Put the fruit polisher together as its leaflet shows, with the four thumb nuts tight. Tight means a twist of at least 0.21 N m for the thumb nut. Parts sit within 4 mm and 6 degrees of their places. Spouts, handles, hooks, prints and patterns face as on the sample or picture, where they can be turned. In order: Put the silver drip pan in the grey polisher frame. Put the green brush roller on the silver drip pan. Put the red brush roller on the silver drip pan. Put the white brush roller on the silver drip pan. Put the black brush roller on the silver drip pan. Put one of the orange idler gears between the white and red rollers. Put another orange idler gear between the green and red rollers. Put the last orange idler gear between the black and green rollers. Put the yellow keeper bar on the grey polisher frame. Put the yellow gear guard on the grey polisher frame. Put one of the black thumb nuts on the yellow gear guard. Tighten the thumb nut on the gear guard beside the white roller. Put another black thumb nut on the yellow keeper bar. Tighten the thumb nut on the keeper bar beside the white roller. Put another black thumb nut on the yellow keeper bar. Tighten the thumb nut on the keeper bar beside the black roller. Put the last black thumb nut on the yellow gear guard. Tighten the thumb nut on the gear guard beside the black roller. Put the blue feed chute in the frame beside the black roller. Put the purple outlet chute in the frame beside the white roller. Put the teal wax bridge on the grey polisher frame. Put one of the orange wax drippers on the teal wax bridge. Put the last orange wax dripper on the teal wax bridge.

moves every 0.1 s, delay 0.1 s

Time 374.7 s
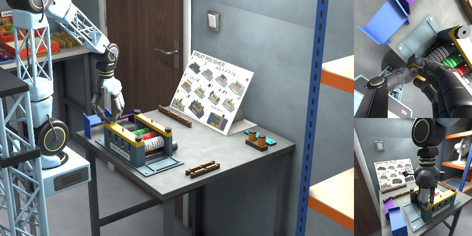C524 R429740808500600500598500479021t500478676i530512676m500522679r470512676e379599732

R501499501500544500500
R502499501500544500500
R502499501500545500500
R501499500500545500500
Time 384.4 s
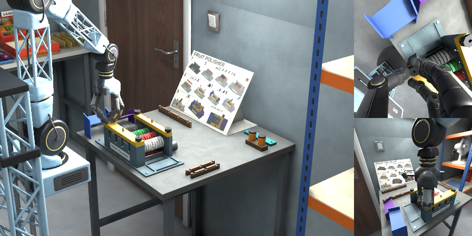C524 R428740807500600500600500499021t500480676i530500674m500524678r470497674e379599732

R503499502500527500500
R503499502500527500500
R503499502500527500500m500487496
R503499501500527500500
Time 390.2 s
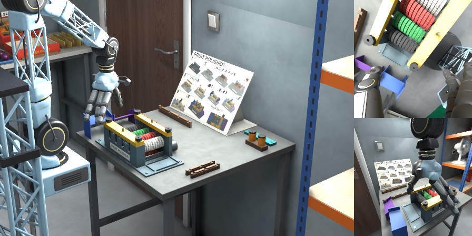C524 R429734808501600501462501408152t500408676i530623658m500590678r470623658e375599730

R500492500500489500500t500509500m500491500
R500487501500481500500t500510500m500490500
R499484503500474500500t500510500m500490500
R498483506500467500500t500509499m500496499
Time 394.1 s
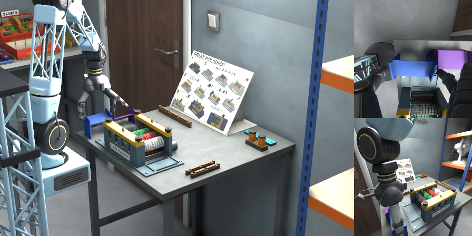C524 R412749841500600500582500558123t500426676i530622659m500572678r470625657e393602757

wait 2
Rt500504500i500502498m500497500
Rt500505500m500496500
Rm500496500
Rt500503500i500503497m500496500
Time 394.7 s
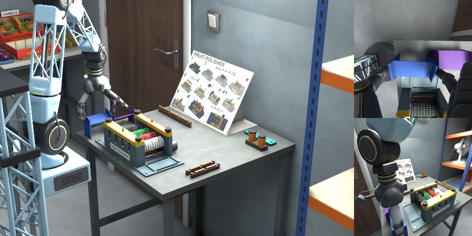C524 R412750841500600501582500558118t500428676i530621660m500570678r470625657e393602758

Rt500502500m500496500
Rt500502500m500496500
Rt500503500m500496500
Rt500504500m500495500
Rt500499500m500499500
Rt500504501i500502498m500492501r500497502
Rt500509501i500499501m500485500r500493506
Rt500513501i500495504m500481500r500493506
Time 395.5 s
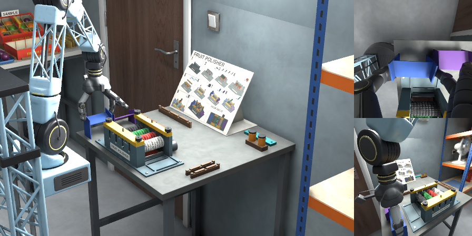C524 R412750841500600501582500558109t500431676i530620661m500564678r470624658e393602758

R500497500i500493505r500492506
R500490500t500515501i500492506m500480500r500492506
R500478500i500492505r500492506
R500465500i500492505r500492505
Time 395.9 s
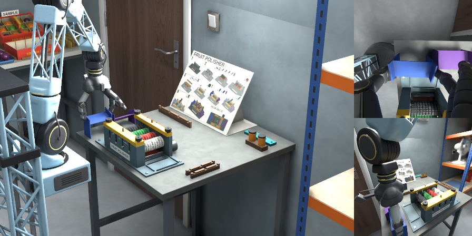C524 R412748841500600501582500558106t500433676i530613667m500562678r470614665e392602757

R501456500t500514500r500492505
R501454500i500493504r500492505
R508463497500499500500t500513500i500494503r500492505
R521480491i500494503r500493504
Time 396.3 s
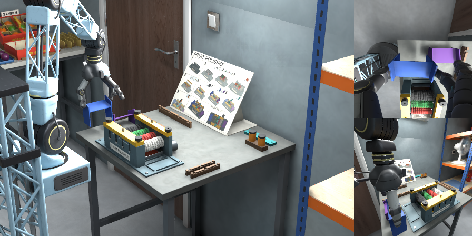C524 R412732841500600501582499558106t500433676i530605672m500563678r470605671e387600747

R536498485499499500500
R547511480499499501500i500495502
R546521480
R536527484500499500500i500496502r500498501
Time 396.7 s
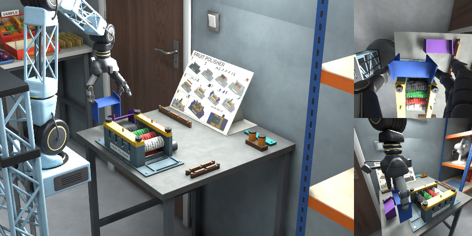C524 R425729836500600500581500559106t500433676i530599675m500563678r470599675e387600745

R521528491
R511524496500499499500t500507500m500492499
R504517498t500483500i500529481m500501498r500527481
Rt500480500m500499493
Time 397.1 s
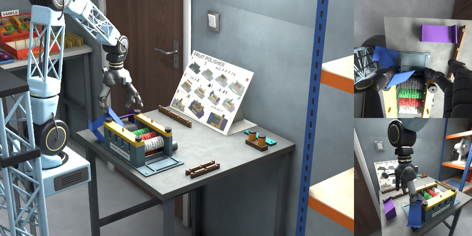C524 R436740831499600500580501560073t500446676i530595676m500542678r470597676e393601750

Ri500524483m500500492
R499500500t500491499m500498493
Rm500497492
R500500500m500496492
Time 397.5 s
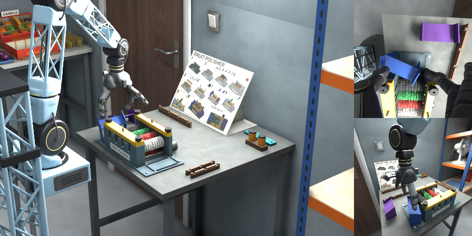C524 R436742831500600500580500560090t500427676i530624658m500540670r470623657e394601751

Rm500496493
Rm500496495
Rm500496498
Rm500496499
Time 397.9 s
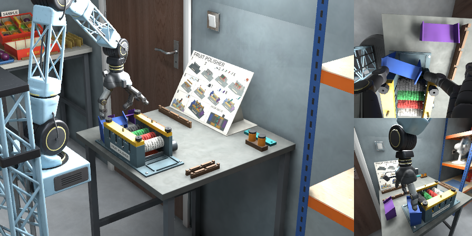C524 R436742831500600500580500560085t500426676i530624657m500534661r470624657e394601751

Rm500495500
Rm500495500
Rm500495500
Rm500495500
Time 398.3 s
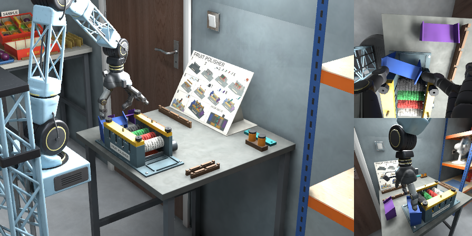C524 R436742831500600500580500560080t500426676i530624657m500529660r470624657e394601751

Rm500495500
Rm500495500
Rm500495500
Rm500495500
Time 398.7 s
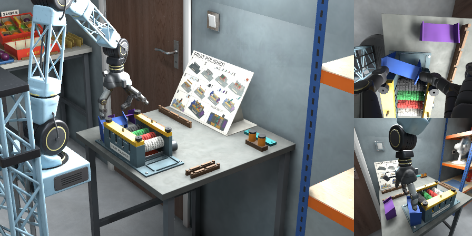C524 R436742831500600500580500560074t500426676i530624657m500523660r470624657e394601751

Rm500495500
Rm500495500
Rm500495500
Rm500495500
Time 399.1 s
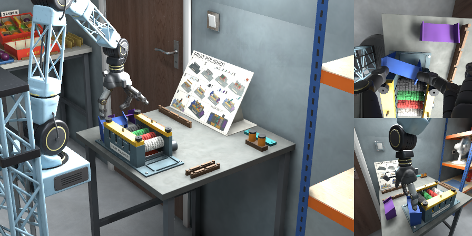C524 R436742831500600500580500560068t500426676i530624657m500518660r470624657e394601751

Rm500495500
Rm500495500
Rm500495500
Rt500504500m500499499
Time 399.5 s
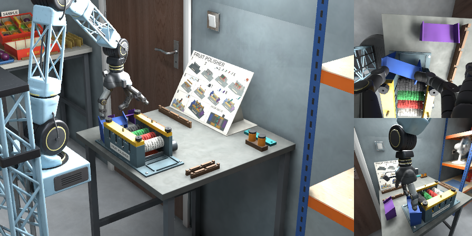C524 R436742831500600500580500560062t500426676i530624657m500512660r470624657e394601751

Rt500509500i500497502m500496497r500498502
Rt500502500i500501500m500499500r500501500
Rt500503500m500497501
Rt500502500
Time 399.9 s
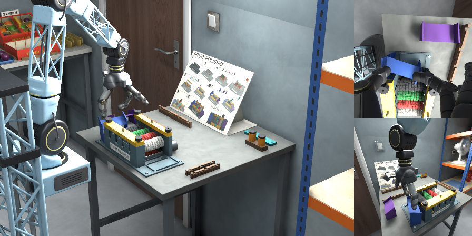C524 R436742831500600500580500560053t500431676i530623658m500508659r470624657e394601751

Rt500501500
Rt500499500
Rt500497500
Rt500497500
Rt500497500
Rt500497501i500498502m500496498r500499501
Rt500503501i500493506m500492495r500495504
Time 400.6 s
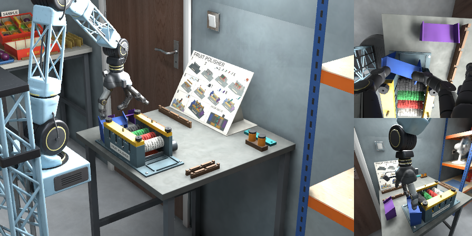C524 R436742831500600500580500560053t500430676i530625656m500506660r470625657e394601751

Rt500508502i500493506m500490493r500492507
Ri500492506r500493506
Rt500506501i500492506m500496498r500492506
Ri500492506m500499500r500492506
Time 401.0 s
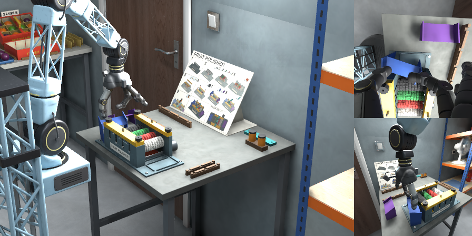C524 R436742831500600500580500560040t500434678i530618662m500497654r470619662e394601751

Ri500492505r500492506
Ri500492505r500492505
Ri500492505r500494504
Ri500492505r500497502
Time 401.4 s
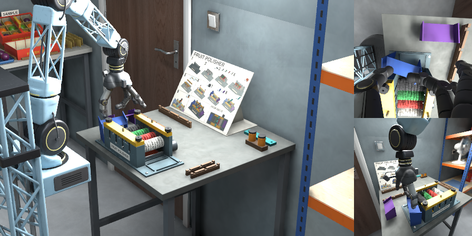C524 R436742831500600500580500560036t500437678i530608669m500496654r470609669e394601751

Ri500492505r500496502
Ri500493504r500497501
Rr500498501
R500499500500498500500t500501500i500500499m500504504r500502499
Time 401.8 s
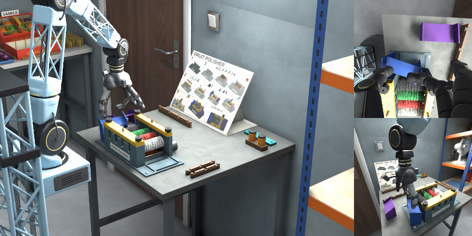C524 R436742831500600500580500560036t500437678i530599675m500496654r470603673e394601751

R500497500500494501500t500495500i500511493m500523515r500509494
R501495500501488501500t500491498i500521487m500560524r500514490
R501492499502481502500t500490498i500520487m500567519r500514490
R500490499502474503500i500515489m500552508r500514489
